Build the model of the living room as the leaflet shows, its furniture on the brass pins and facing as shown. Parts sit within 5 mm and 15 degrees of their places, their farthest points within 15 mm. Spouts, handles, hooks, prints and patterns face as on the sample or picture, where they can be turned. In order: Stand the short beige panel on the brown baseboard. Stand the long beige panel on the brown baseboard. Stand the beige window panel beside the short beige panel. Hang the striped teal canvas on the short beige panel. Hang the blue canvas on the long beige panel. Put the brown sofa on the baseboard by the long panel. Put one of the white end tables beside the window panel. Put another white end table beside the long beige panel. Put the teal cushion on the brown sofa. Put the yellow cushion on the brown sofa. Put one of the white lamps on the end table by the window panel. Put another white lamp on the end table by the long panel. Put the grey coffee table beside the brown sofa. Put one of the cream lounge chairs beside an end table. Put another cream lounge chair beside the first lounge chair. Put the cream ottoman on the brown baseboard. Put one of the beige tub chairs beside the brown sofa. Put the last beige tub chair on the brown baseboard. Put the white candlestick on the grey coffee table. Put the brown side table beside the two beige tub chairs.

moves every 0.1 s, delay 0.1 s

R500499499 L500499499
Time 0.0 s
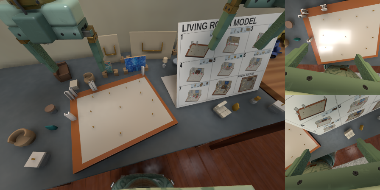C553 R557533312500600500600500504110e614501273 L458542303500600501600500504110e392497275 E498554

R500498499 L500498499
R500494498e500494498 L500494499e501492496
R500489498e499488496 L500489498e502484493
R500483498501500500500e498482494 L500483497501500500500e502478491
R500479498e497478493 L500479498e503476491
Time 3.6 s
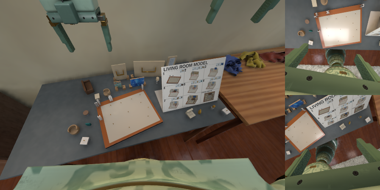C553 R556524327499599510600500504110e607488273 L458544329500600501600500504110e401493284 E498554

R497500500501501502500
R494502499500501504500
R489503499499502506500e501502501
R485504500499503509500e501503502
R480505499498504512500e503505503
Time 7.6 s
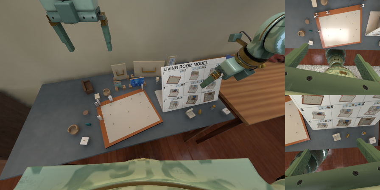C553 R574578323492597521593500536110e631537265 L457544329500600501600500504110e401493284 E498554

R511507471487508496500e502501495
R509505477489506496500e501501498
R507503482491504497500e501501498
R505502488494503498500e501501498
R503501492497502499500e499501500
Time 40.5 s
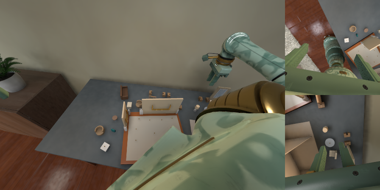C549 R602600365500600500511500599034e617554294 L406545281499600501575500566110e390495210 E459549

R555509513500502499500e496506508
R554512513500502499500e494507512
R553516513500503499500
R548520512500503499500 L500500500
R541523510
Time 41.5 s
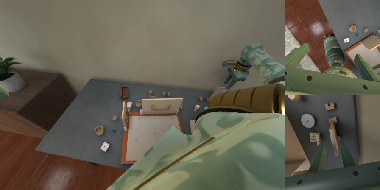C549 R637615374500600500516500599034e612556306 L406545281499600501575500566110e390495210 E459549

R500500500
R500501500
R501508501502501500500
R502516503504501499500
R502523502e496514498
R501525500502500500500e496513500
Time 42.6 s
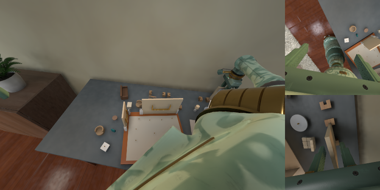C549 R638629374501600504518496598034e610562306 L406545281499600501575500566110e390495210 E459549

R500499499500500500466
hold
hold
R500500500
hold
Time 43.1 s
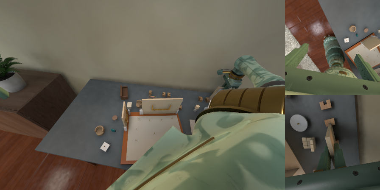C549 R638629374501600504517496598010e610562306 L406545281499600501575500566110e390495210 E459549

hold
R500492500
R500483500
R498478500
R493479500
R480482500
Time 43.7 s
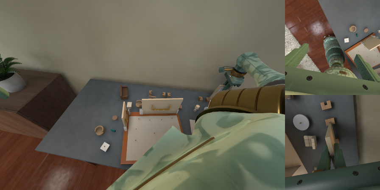C549 R637624374501600504517496598010e611560305 L406545281499600500575500566110e390495210 E459549

R467484498
R456486497e505502487
R448486497
R445487497
R445489497
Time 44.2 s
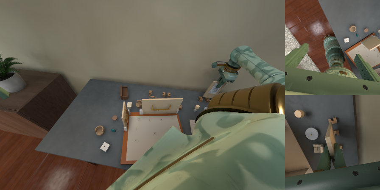C549 R619615374501600505518495598010e614559299 L406545281499600500575500566110e390495210 E459549

R445489497e500494504
R444489497e498494509
R444489497e497492512
R443490496
R445490496
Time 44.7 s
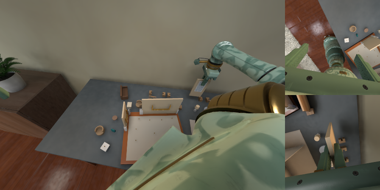C549 R588609372501600504517496598010e614554303 L406545281499600500575500566110e390495210 E459549

R445490496
R444490496499500500500e487484528
R443490496e484485530
R444490496499499501500
R445491496499499501500
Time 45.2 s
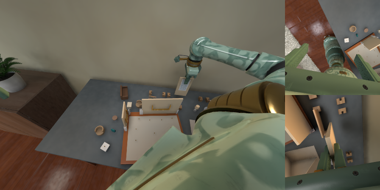C549 R559604369501600503517497598010e607545317 L406545281499600500575500566110e390495210 E459549

R446491495499499501500
R445491494499499501500
R445491493499499501500
R444491493499498501500
R445491492500498501500e460477528 Le500500501
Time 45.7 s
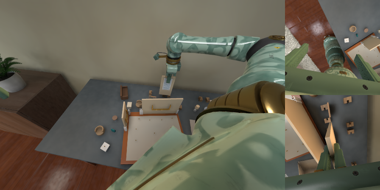C549 R530600366501600500515499599010e591535333 L406545281499600500575500566110e390495210 E459549

R446492492500497500500
R446492490500496500500
R446494487500496501500
R447495484500495501500
R448498481500494501500
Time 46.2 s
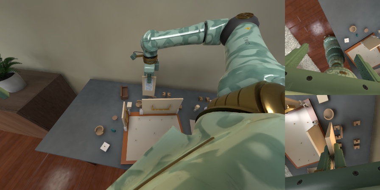C549 R505597361501600500510500600010e573527343 L406545281499600500575500566110e390495210 E459549

R454505476500493501500
R462512473500494501500
R480520472501495501500
R497526475501497501500
R506525482500498501500e498508502
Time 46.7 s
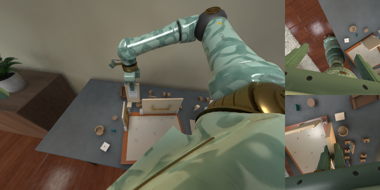C549 R484602349501600500499500600010e553525347 L406545281499600500575500566110e390495210 E459549

R505519490e499505501
R502510495e499503500
Re499502500
hold
hold
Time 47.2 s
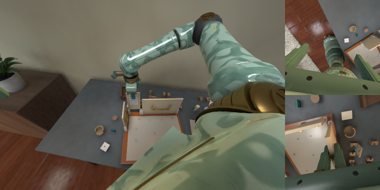C549 R485611343500600500498500600010e552529348 L406546281499600501575500566110e390495210 E459549

hold
hold
R500499501
hold
hold
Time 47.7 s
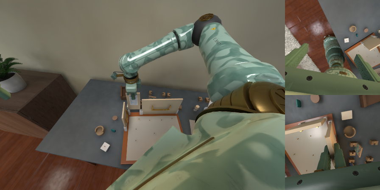C549 R485611343500600500498500600010e552529348 L406546281499600500575500566110e389495210 E459549

hold
hold
R501502499
R500504499499500499500
R500505499
R500505499
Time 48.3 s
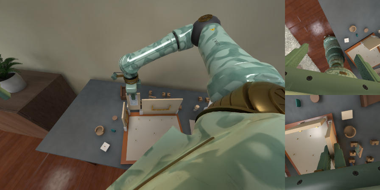C549 R485612344501600499498501600010e552529348 L406546281499600501575500566110e389495210 E459549

R500505499
R500505499
R500505499
R501506500
R501506500
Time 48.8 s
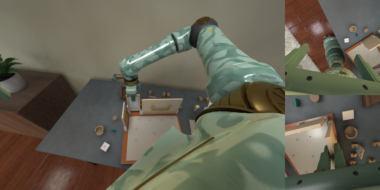C549 R485615343501600499498501600010e551531348 L406546281499600501575500566110e389495210 E459549

R501506500
R500506500
R500506500
R500506500
R501506500
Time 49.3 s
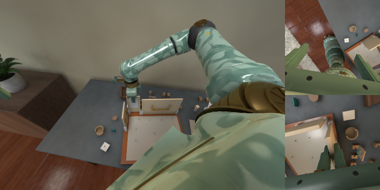C549 R485618343501600499498501600010e550533349 L406546281499600501575500566110e389495210 E459549

R501506500
R501505499
R500505499
R500506500
R500506500
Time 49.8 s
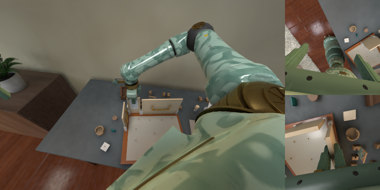C549 R485621343501600499498501600010e550534349 L406546281499600501575500566110e389495210 E459549

R501506500
R501505500
R501505500
R500506500
R500506500
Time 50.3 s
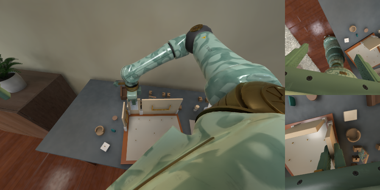C549 R485624343500600499498501600010e549536349 L406546281499600501575500566110e389495210 E459549

R500506499
R501506499
R501508500
R501511500
R500513500
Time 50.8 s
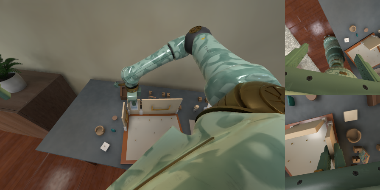C548 R485626344500600499498501600010e549537350 L406546281499600501575500566110e389495211 E459549

R500515500
R500500501
hold
hold
hold
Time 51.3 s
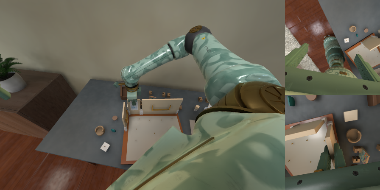C549 R485625343501600498498502600010e549537349 L406546281499600500575500566110e390495210 E459549

hold
hold
R500501500500500500510
hold
hold
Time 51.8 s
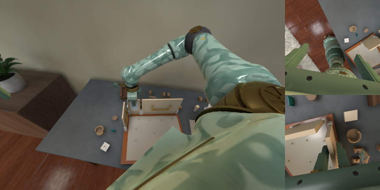C549 R485626343500600499498501600020e549537349 L406546281499600500575500566110e389495210 E459549

hold
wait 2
R500491499
R500482499
R500473500
R502468501500502500505
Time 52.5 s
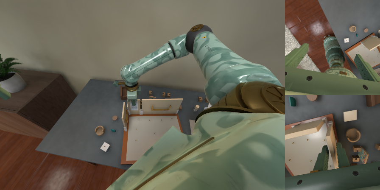C549 R485622343500600499498501600020e550535349 L406546281499600500575500566110e389495210 E459549

R508466508500513500500
R514467515500525500506
R519474519500532500500
R521482521500535499511
R522491523500536499500
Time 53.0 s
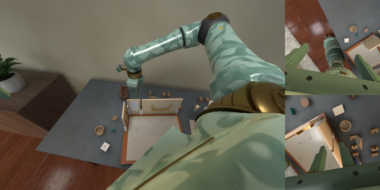C549 R490606349500600499527501596031e559527347 L406546281499600501575500566110e389495210 E459549

R524499524500535500520
R528509526501536500500e523510495
R531519526501536500513e521514496
R530529523501536499500e517520496 Le500499500
R525533519501535499503
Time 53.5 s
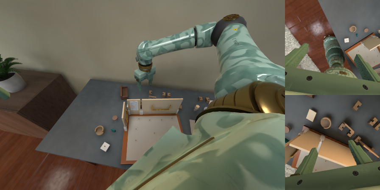C549 R505609363499600499584501554075e571531344 L406546281499600501575500566110e389495210 E459549

R521539514501536500500
R517540509501535500500
R514541505501533500500e498517501
R510538503501528500500e497517501
R507530502501520500500e496514501
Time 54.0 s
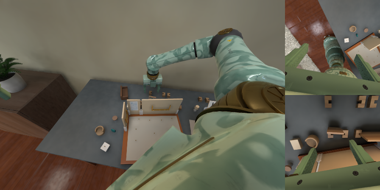C549 R514630369500600499600500495078e572540344 L406546281499600501575500566110e389495210 E459549

R504520501501512500500
R502510500
hold
hold
R500499499500500500500
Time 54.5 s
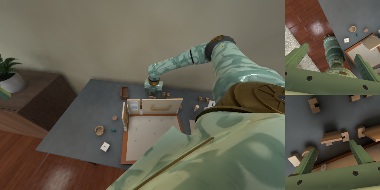C549 R515638369500600500598500479078e571543344 L406546281499600500575500566110e389495210 E459549

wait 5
R500500499
hold
hold
hold
R500507500500502500500
R499514501501503500500
R500518501
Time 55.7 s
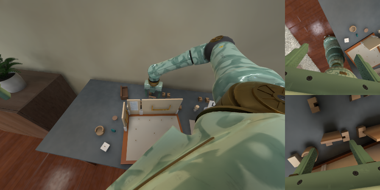C549 R515640369500600500597500478078e570543344 L406546281499600501575500566110e389495210 E459549

R500516500500501500500
R501509500
R500503500
hold
R500499499500500500460
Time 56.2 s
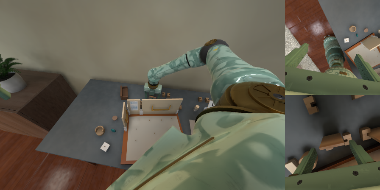C549 R515645369500600500597500476078e567546345 L406546281499600501575500566110e389495210 E459549

R500499500500500500460
R500499500500500500460
R500500500500500500490
R500500499500500500490
R501500499500500500490
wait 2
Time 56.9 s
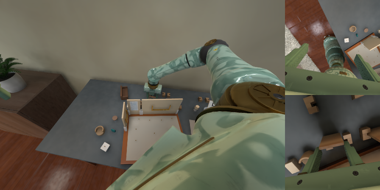C549 R515645369500600500597500476053e567546345 L406546281499600500575500566110e389495210 E459549

R500500500
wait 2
R500492500
R500483500
R500477499500499500500
R499473497500497500500
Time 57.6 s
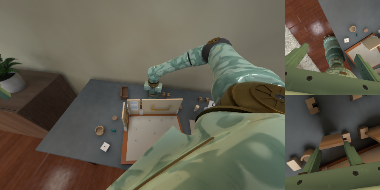C549 R515640369500600500597500477053e570544344 L406546281499600500575500566110e389495210 E459549

R498466494500489500500
R496458491500481500500
R495453487499475500500
R494450485499472499500
R491449482499469499500
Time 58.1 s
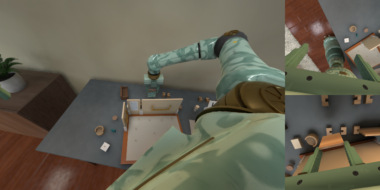C549 R513618364500600501599500511053e577537342 L406546281499600500575500566110e389495210 E459549

R489451480499468499500e504484498
R484456475499466500500e498484501
R479462470499465500500
R473472465499466499500
R467482462499468499500
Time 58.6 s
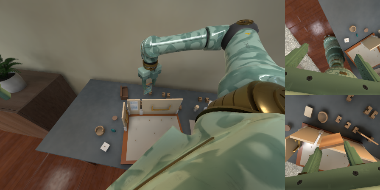C549 R506598353500600501580500561053e577531341 L406546281499600500575500566110e389495210 E459549

R464493460499469500500
R463502461499469500500
R463513464499466500500
R464521469499465500500
R468527475499468501500
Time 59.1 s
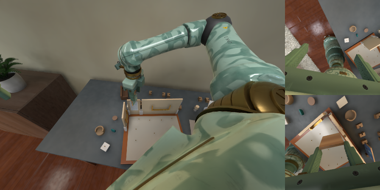C549 R486600332501600500526499596053e554529348 L406546281499600500575500566110e389495210 E459549

R474529482499473501500
R483526489500481501500
R491519493500489501500
R497510497500495501500
R499503499
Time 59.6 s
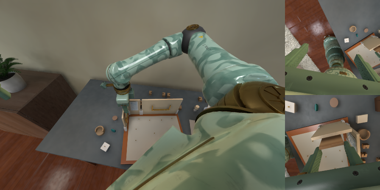C549 R478611326500600500497500600053e544536349 L406546281499600500575500566110e389495210 E459549

hold
hold
R500501500
R500503501500501501500
R499505502501501502500
R499505502501501503500
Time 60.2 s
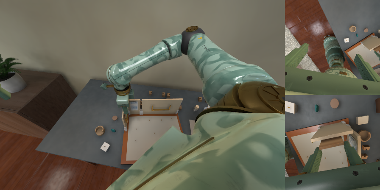C549 R477612326499600500497500600053e544537349 L406546281499600501575500566110e389495210 E459549

R499505501
R500505500
R500506500
R500506499
R500506499
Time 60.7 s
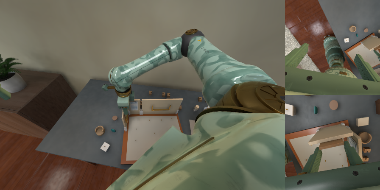C549 R477615327497600501497499600053e544540349 L406546281499600500575500566110e389495210 E459549

R500505500
R501505500
R501505500
R500506500
R500506500
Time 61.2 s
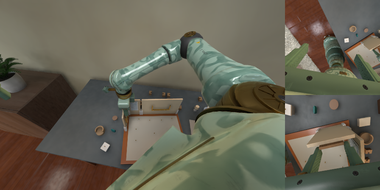C549 R477618327497600501497499600053e544542349 L406546281499600501575500566110e389495210 E459549

R500505499
R501505499
R501506500
R500506500
R500505500500500499500
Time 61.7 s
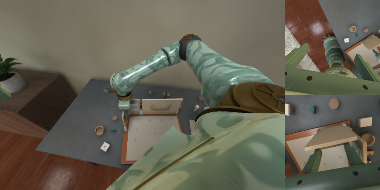C549 R477621327497600501497499600053e544543349 L406546281499600501575500566110e389495210 E459549

R500505499
R500506499
R501506499
R501505500
R501505500
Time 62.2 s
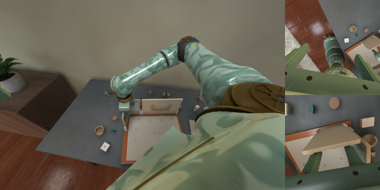C549 R477624327497600501498499600053e543545349 L406546281499600500575500566110e389495210 E459549

hold
R500499500
hold
hold
hold
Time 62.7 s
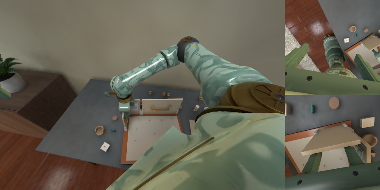C549 R477625327498600501498499600053e543545348 L406546281499600500575500566110e389495210 E459549

hold
hold
R501500500500500500511
hold
hold
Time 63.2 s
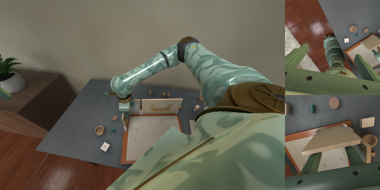C549 R477625327498600501498499600064e543545349 L406546281499600500575500566110e389495210 E459549

hold
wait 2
R503492500
R507484500
R510477503499501500500
R515474506498502500494
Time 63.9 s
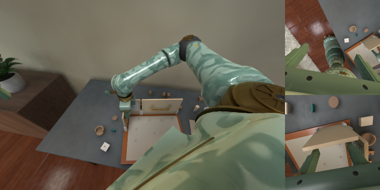C549 R478621327498600501497499600064e545544349 L406546281499600500575500566110e389495210 E459549

R525475513497504499500
R536480519496505499488
R544487523495505499500
R548492524495505499494
R548496524496504499500
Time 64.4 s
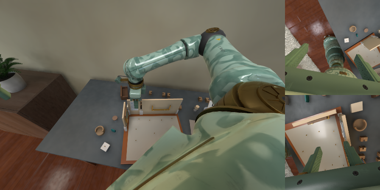C549 R493611335498600495504505600052e564538347 L406546281499600501575500566110e389495210 E459549

R547497524497503499493
R547499524497503499500
R548500524497503499495
R548504522497503499500
R548507521498503499497
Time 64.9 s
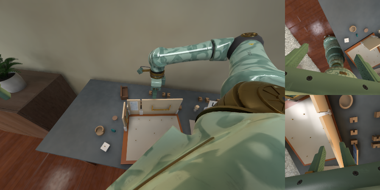C549 R517609348498599489510511599034e587539336 L406546281499600501575500566110e389495210 E459549

R547513520498502499500
R545518518499502500500
R543525515499501500500
R540530511499501499500
R535533509
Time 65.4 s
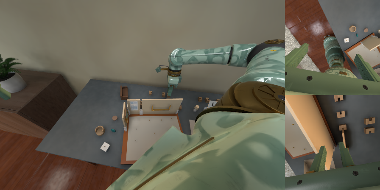C549 R541617358497599486514514598031e599540326 L406546281499600501575500566110e389495210 E459549

R527533507
R517527504
R508520501
R503510500
R501503500
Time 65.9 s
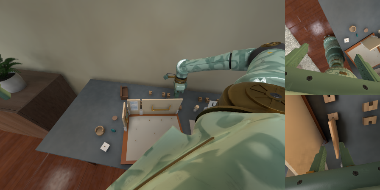C549 R553633361498599485515515598031e599542326 L406546281499600501575500566110e389495210 E459549

hold
hold
R495502500497502501500
R491505501495504501500
R492509501
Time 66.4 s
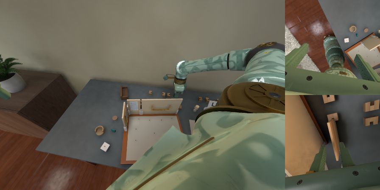C549 R552634361497598483516517597031e598542327 L406546281499600501575500566110e389495210 E459549

R497511500
hold
R500502500
R500500500
R500500500500500500469
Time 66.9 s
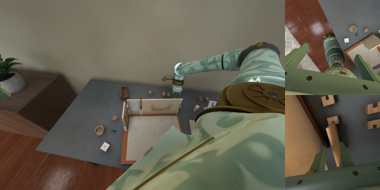C549 R551638362497598481518519596031e595543330 L406546281499600501575500566110e389495210 E459549

hold
hold
hold
R500498500
R500496500
